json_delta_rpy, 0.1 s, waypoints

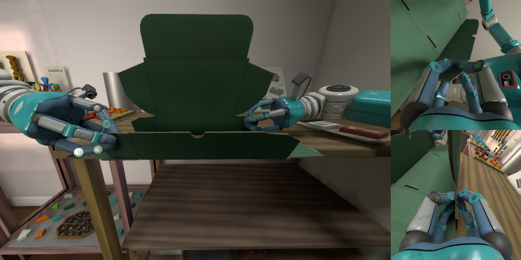R 503 -136 49, 1 98 -22, 94 -8 -33, 1, tips 0 -7 122, 7 0 123, 0 7 122, -8 0 123. L 369 138 49, -5 -93 -36, 32 -36 88, 5, tips 0 10 122, 9 0 123, 0 -8 123, -8 0 123. Base. Head 0 17. Camera 170 0 125, 96 0 -30, 0 -100 0

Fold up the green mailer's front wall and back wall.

{"right": {"position": {"x": 0.7, "y": -1.0, "z": -2.5}, "rotation": {"roll": -0.1, "pitch": 0.2, "yaw": 0.1}, "thumb": {"thumb_x": -1.0, "thumb_y": 28.1, "thumb_z": -24.1}, "index": {"index_x": -39.0, "index_y": -2.0, "index_z": -43.0}, "middle": {"middle_x": -3.0, "middle_y": -34.0, "middle_z": -31.0}, "ring": {"ring_x": 41.0, "ring_y": -1.0, "ring_z": -54.0}}, "left": {"position": {"x": 1.3, "y": 4.0, "z": -0.8}, "rotation": {"roll": 0.1, "pitch": -0.2, "yaw": 0.0}, "grip": 0.01, "thumb": {"thumb_x": 0.0, "thumb_y": -0.2, "thumb_z": -0.6}, "index": {"index_x": 0.5, "index_y": 0.0, "index_z": -0.4}, "middle": {"middle_x": 0.0, "middle_y": 0.0, "middle_z": -0.6}, "ring": {"ring_x": 0.4, "ring_y": 0.0, "ring_z": -0.7}}, "base": {"forward": 0.2, "left": -0.1, "turn_left": 0.1}, "head": {"pan": -0.4, "tilt": 0.2}}
